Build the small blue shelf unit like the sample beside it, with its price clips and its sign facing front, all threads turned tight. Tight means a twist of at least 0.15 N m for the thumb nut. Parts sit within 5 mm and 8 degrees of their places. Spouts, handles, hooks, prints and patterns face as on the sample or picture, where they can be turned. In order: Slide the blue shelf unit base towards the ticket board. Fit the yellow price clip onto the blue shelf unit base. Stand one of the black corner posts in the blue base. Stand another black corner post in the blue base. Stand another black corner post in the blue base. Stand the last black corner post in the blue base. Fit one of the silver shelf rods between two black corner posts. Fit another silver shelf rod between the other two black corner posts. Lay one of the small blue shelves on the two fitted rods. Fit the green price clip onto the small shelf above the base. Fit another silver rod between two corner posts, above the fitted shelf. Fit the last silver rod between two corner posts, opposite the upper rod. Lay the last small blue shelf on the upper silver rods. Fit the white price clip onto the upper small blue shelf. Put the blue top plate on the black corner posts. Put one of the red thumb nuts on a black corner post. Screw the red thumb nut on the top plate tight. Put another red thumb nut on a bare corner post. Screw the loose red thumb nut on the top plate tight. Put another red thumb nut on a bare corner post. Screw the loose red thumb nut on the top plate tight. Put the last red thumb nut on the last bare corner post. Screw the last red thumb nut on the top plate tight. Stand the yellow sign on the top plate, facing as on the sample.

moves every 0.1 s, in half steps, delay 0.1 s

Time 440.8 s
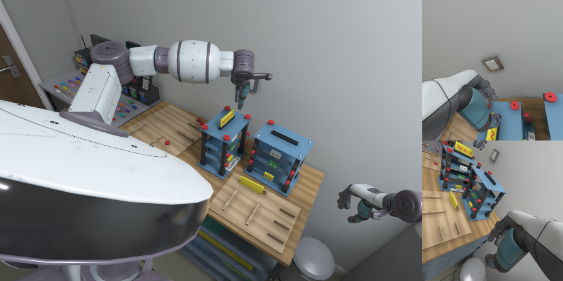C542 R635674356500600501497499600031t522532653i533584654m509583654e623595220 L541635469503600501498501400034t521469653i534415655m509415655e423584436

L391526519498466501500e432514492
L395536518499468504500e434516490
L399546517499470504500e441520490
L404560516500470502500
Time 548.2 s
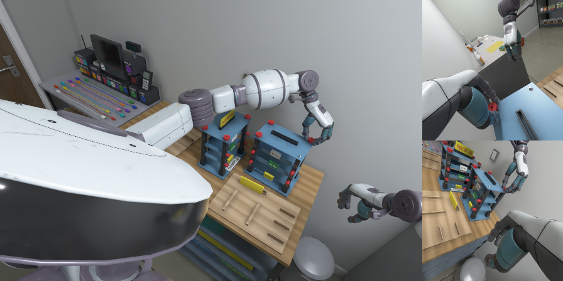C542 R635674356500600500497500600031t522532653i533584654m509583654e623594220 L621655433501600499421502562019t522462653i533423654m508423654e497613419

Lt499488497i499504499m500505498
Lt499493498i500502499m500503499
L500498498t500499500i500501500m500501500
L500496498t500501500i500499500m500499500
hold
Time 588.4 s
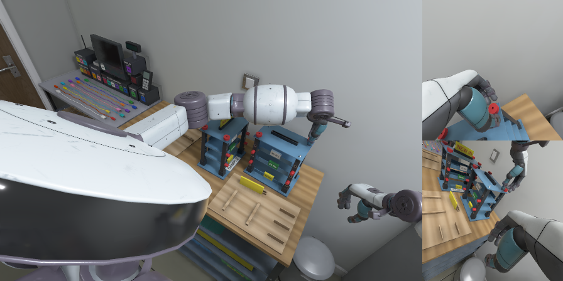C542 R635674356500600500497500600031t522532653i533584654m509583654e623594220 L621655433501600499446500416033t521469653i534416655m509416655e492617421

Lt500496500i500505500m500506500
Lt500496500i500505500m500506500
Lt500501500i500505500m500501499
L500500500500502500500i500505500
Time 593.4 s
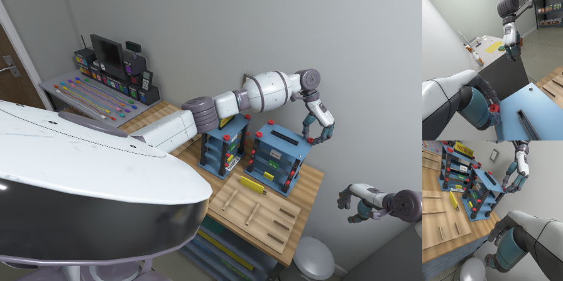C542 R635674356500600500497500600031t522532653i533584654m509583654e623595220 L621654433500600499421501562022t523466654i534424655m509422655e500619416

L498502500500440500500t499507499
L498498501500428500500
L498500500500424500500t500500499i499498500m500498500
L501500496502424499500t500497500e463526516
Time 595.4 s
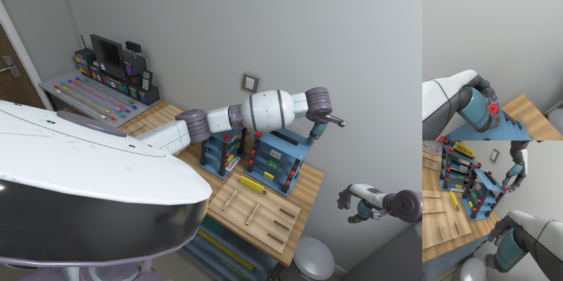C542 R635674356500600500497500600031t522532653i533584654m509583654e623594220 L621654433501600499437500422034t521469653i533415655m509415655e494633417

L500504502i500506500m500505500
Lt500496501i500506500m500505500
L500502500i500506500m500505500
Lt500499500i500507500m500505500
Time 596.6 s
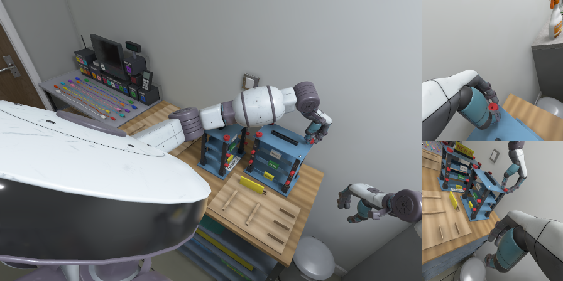C542 R635674356500600500497500600031t522532653i533584654m509583654e623594220 L621655433500600500409500459016t526462653i534425655m508425653e487634421

hold
hold
hold
hold
L502498499500516500500
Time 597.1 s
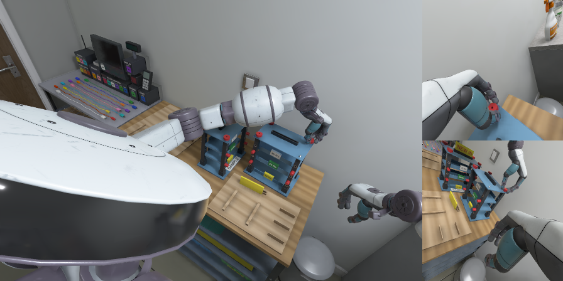C542 R635674356500600500497500600031t522532653i533584654m509583654e623594220 L621655433501600499408500460016t525462653i534426655m508425654e487634421

L500500498500532500500t495478493m501509497
L500500500500548500500
L500500500500562500500
L502500500500568500500
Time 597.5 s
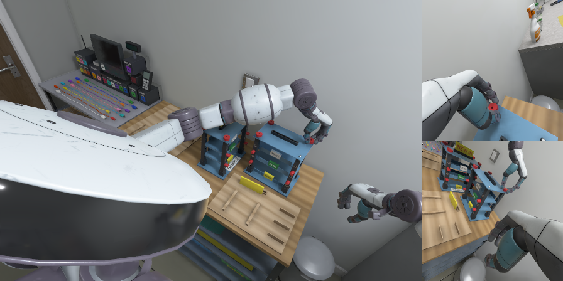C542 R635674356500600500497500600031t522532653i533584654m509583654e623594220 L621655433501600499402500479017t525462653i534426655m508424654e487634421

L502500499498564500500
L501498496498540500500
L501498496500516500500
Lt495478492i497513495m500506497
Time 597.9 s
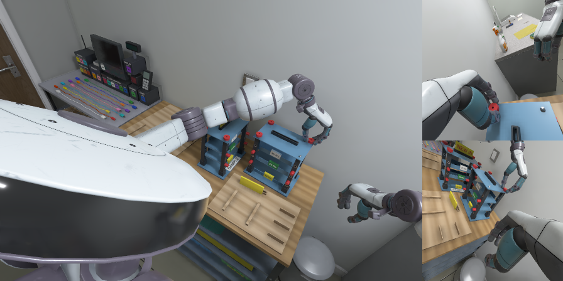C542 R635674357500600500497500600031t522532653i533584654m509583654e623594220 L621655433501600499402501520016t524462653i535426655m508426654e491632419

hold
hold
hold
hold
L501498496500514502500
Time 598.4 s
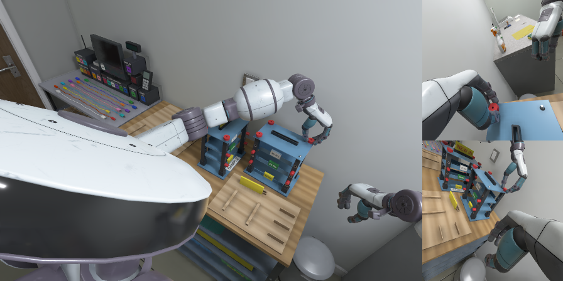C542 R635674356500600500497500600031t522532653i533584654m509583654e623594220 L621655433501600499402501521016t524462653i534426655m508427653e491632419

L501498496500530502500
L501498496500546500500t494478493
L501498496500552500500
L501498496500538500500
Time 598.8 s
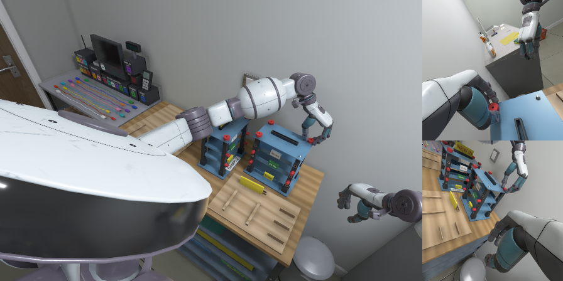C542 R635674356500600500497500600031t522532653i533584654m509583654e623594220 L621655434501600499410501544016t524462653i534425655m508427653e495630417

hold
Lt493478492m501504498
hold
hold
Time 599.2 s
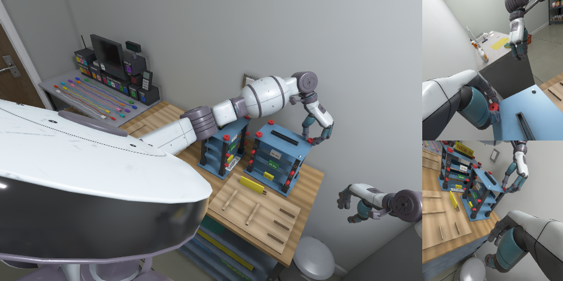C542 R635674356500600500497500600031t522532653i533584654m509583654e623594220 L621655433501600499415501553016t524462653i534425655m508427653e499628415

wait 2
Lt496489497i499507498m500502499
L499496496t500499500i500500501m499500500
L499494494t500501500i500499500m500499500
L499494494
L499494496t499500499i500499499m501499499
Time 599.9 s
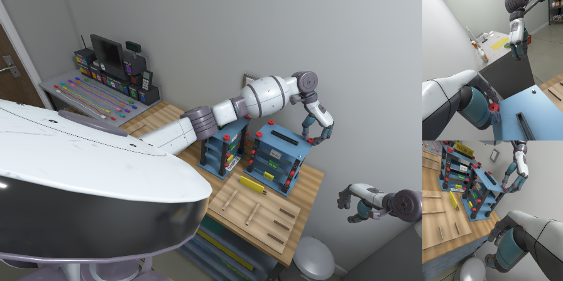C542 R635674356500600500497500600031t522532653i533584654m509583654e623594220 L621655433501600499416501554019t524465653i534424656m508426654e499628415

L499496498501498502500i500498500m500499500
L499498498501480502500t500503500i500494500m500495500e478504513
L498500500500460500500t499506500i500491500m500490500
L498502500500438500500t498507500e454540520
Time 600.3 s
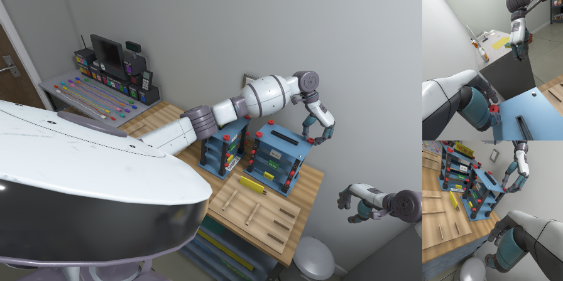C542 R635674356500600500497500600031t522532653i533584654m509583654e623594220 L621654432500600499413500549024t523466653i534422655m508423654e498628416

L498500500500424500500t498503500i499496500m501495501e467566500
L500498498500414498500t499499500e480572489
L500498500502410499500
L502498500502408500500t500498500
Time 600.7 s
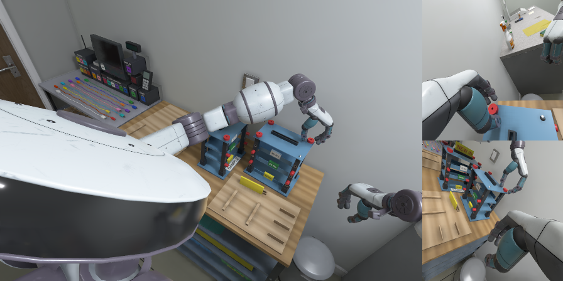C542 R635674356500600500497500600031t522532653i533584654m509583654e623594220 L621654433500600498400500498037t522472653i534414655m509414654e491639417

L502498500502408500500
L500502498502406500500
L500502500502406500500
L502498499504432501500
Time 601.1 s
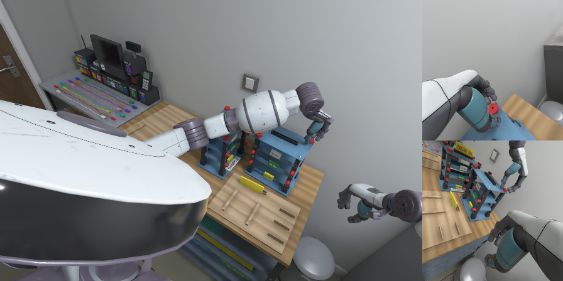C542 R635674356500600500497500600031t522532653i533584654m509583654e623594220 L621654433501600498423499436035t522470653i533415655m509415655e493642415

hold
L500500500501494502500
hold
L498500501
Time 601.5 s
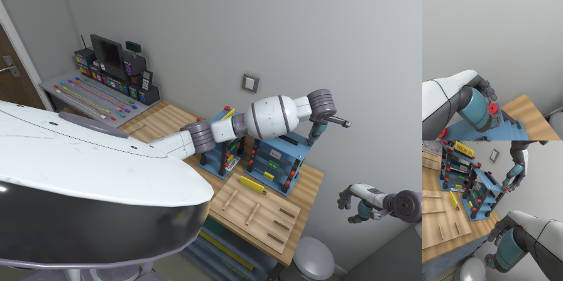C542 R635674356500600500497500600031t522532653i533584654m509583654e623594220 L621654432501600499446500416035t522470653i533415655m509415655e499642411

hold
hold
hold
hold
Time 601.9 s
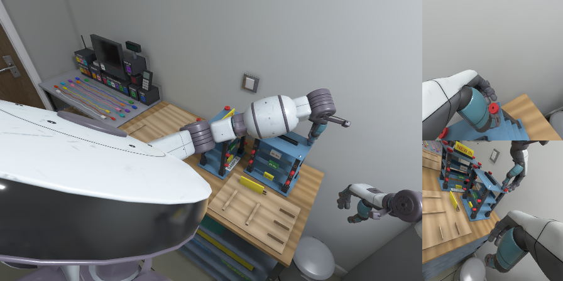C542 R635674356500600500497500600031t522532653i533584654m509583654e623594220 L621654433501600499446499416035t522470653i533415655m509415655e499642411

hold
L500502502t500498500i500503500m500503500
L500506502t500496500i500506500m500505500
L501506502m500505500
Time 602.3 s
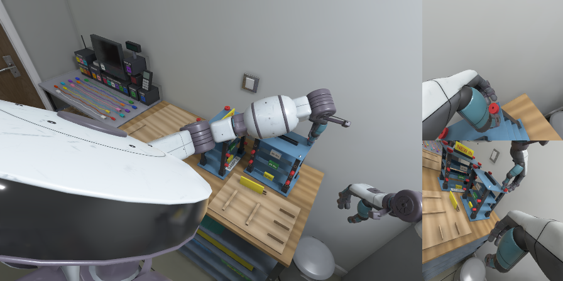C542 R635674356500600500497500600031t522532653i533584654m509583654e623594220 L621654433501600499446499416033t522469653i533416655m509416655e499642411

L501504502t499496500i500506500m500505500
L500502500t499496500i500506500m500505500
Li500506500m500506500
Lt500499500i500506499m500500499
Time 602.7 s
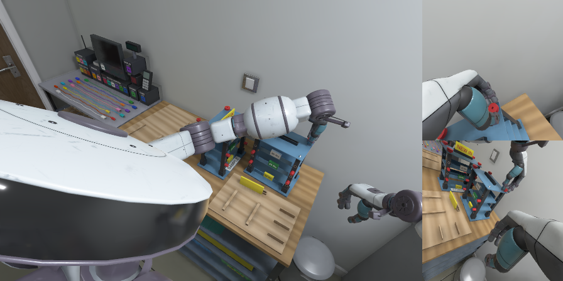C542 R635674356500600500497500600031t522532653i533584654m509583654e623594220 L621655433501600499446499416022t521464653i533423655m509421655e498642411

L500502500500502500500t500496499i500503499m499503498
L500502500500518500500t501487497i499506498m499507497
L500500500500538500500t502479494i498510497m499511496
L498500500500560500500t502478493i498511496m500511496
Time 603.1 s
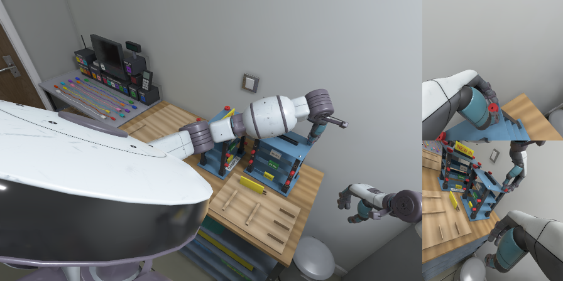C542 R635674356500600500497500600031t522532653i533584654m509583654e623594220 L621655433500600499438500421019t522463653i534425655m509423654e498642412

L498500500500572500500t501477493i498512496m500511496
L500500502499552498500t498478493i498513495
Lt495479493i498514495
Lt493479493
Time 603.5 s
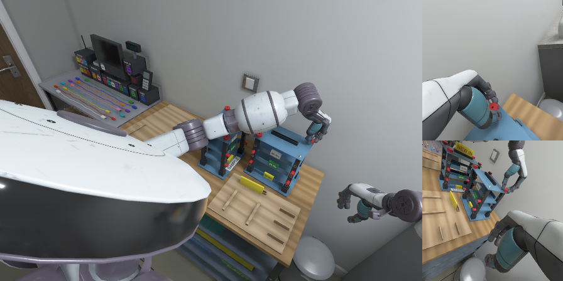C542 R635674356500600500497500600031t522532653i533584654m509583654e623594220 L621655433501600499413500450017t528462653i534424655m509425654e492643415

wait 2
Lt492478493i498512496
hold
Lt491478493
hold
Lt490478492
L500500500500504500500
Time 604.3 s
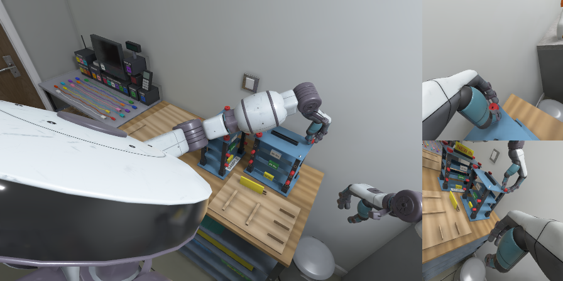C542 R635674356500600500497500600031t522532653i533584654m509583654e623594220 L621655433501600499413500450016t527462653i535426654m509425654e491643415

L500500500500516500500
L500500500500532500500e492490508
L500500500500550500500t489478492
L500500500500558500500
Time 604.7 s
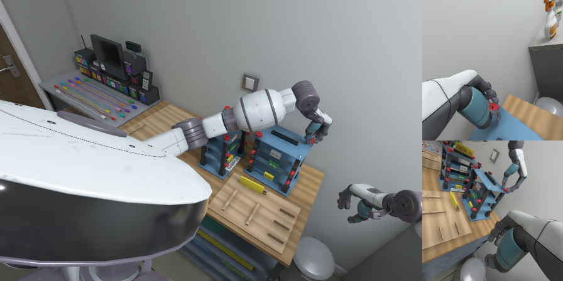C542 R635674356500600500497500600031t522532653i533584654m509583654e623594220 L621655433500600499407500464016t523461653i535425655m508425654e491642416

L502500499498540500500
L503500497498516500500t494479493m500507498
hold
hold
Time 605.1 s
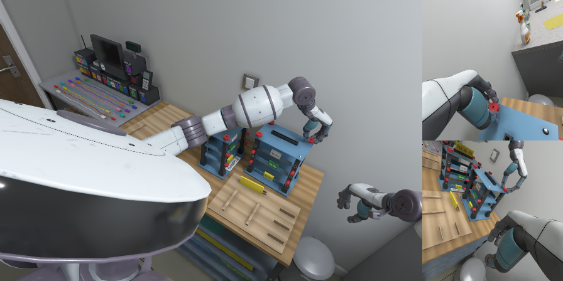C542 R635674357500600500497500600031t522532653i533584654m509583654e623594221 L621655434500600499401500486016t522462653i535424655m508426654e490641417

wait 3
Lt497489497i498507498m501503499
Lt500499500i500500501m500501500
Lt500501500i500499500m500499500
hold
L501500496500502500500t499500500i500499499m500498500
L501500496t499500500m500498500
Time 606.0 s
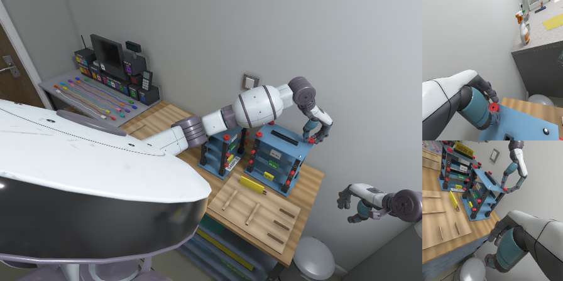C542 R635674356500600500497500600031t522532653i533584654m509583654e623594220 L621655434500600499401500487020t523464653i535423655m508425654e490641417

Lt499504500i500495500m500494500
Lt499507500i499492500m501489500
Lt499507499i499494500m501489499
Lt499503500m501494500
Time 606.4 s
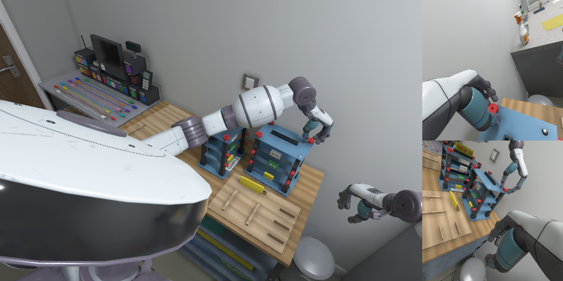C542 R635674356500600500497500600031t522532653i533584654m509583654e623594220 L621655433501600499401500487032t522469653i535417655m508417654e490641417

Lt500499500m501500500
hold
Lt500498500
hold
hold
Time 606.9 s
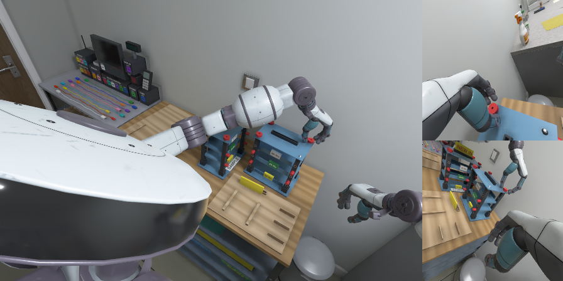C542 R635674356500600500497500600031t522532653i533584654m509583654e623594220 L621655433501600499401500487034t521469653i534415655m509415654e490641417

L500470500
L493438502500498500500
L470420513500490500500
L443424525500480500500
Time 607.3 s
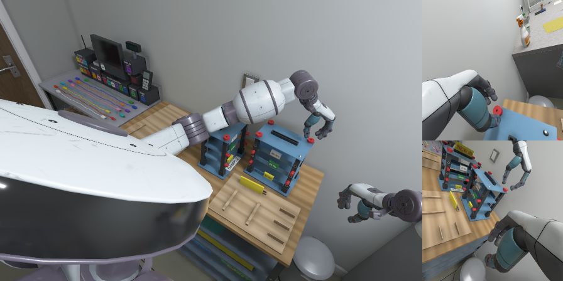C542 R635674356500600500497500600031t522532653i533584654m509583654e623594220 L620647434501600499401501486034t521469653i534415655m509415654e491638417

L424428535500474500500
L416432540500472500500e444476536
L416438540500472502500e442476536
L416440540500470502500
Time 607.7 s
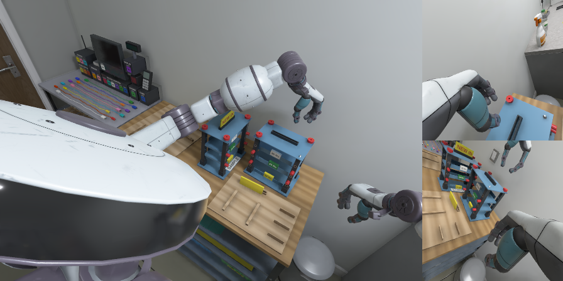C542 R635674356500600500497500600031t522532653i533584654m509583654e623594220 L604632441501600500406501467034t521469653i534415655m509415654e481634424

L414446543500468502500
L410450548500468502500
L407464552500466502500
L408478558500464500500
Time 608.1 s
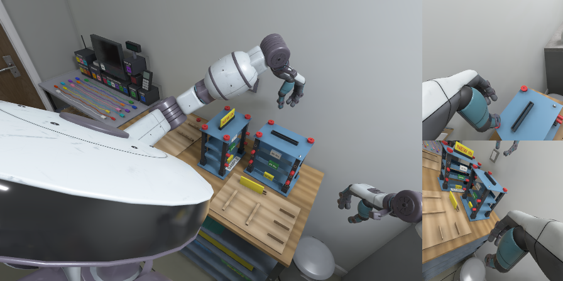C542 R635674356500600501497499600031t522532653i533584654m509583654e623595220 L585621450501600499416501446034t521469653i534415655m509415654e469630430

L408496564500462500500
L412512567500460502500e433502515
L416526566500462502500e434504511
L420534569500462502500e437510507
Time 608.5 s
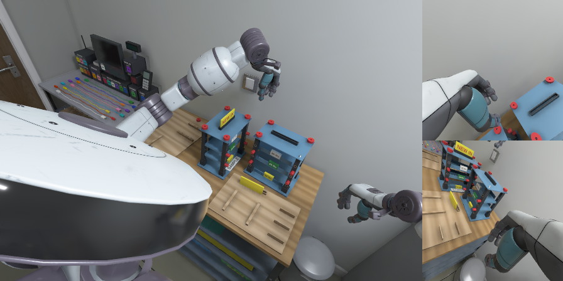C542 R635674356500600500497500600031t522532653i533584654m509583654e623595220 L565620464502600500435501424034t521469653i534415655m509415654e455630434

L420538569500462502500
L420540569500462502500
L420536569502462500500
L420538569502462500500
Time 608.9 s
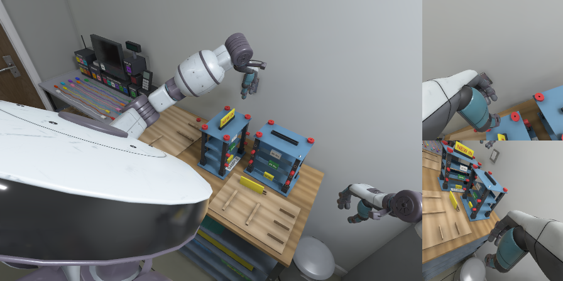C542 R635674356500600501497500600031t522532653i533584654m509583654e623595220 L548628479502600499458500409034t521469653i534415655m509415654e441633435

L422540568501462502500e451506499
L424542568500462502500e453504499
L426550569500464500500
L433560566502468500500
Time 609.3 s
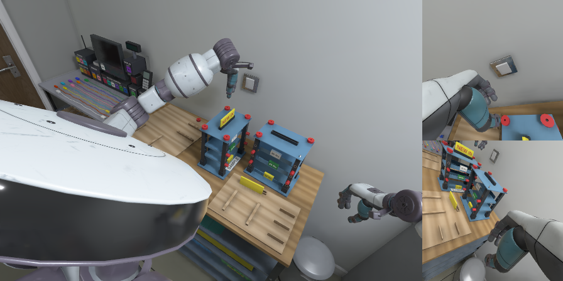C542 R635674356500600501497499600031t522532653i533584654m509583654e623594220 L531637493502600499485500401034t521469653i534415655m509415654e430635434

L439564566501470502500
L444570563501472502500
L448578562502472500500
L451580560502474500500e481518491
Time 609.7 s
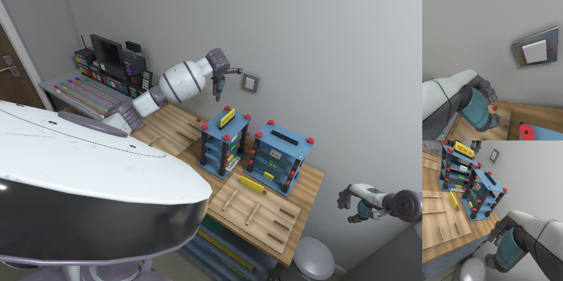C542 R635674356500600500497500600031t522532653i533584654m509583654e623595220 L518651507501600500508500400034t521469653i534415655m509415654e424639433

L455584559500476500500e487516493
L457586560500478500500
L459590558502478500500
L464588557502478500500
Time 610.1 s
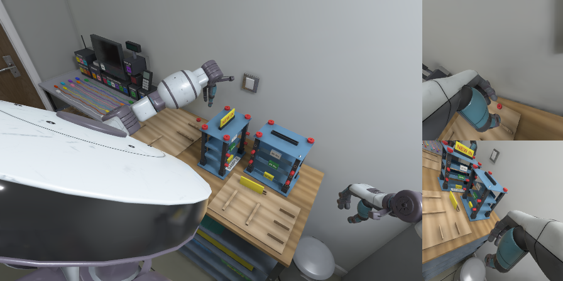C542 R635674356500600500497500600031t522532653i533584654m509583654e623594220 L508670520501600499525499403034t521469653i534415655m509415654e421643431

L464588555502480500500
L464588555502480500500
L465590553502480500500e520516494
L468590550502482500500
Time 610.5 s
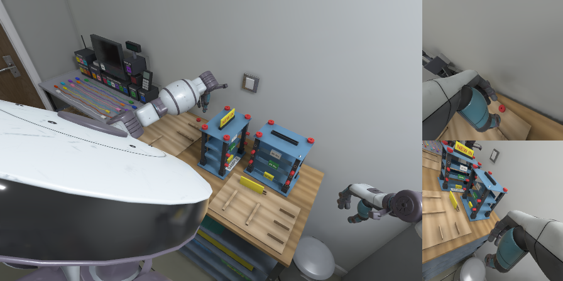C542 R635674356500600500497500600031t522532653i533584654m509583654e623594220 L500689532501600499540499408034t521469653i534415655m509415654e424648430

L474580539502486500500
L486568525502490500500
L493540513
hold
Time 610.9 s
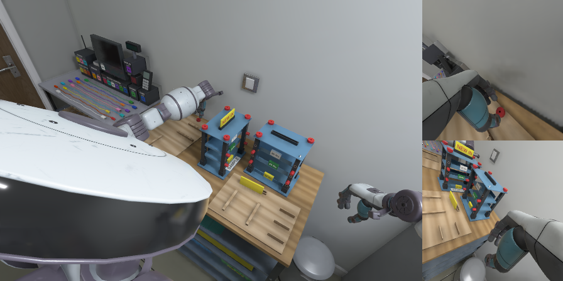C542 R635674356500600500497500600031t522532653i533584654m509583654e623594220 L494705540501600500549499413034t521469653i534415655m509415654e430651429

hold
hold
hold
hold
hold
